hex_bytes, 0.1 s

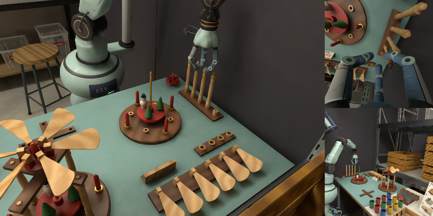R 170 414 790, -1 100 -1, 94 1 34, 29, tips 0 -22 147, 20 12 147, -20 11 146. Base. Camera 1432, 2 62 78, 100 -4 0

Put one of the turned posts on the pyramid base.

7CC8AA7D37FE80A83BCB7800800800800800800800800800800800800
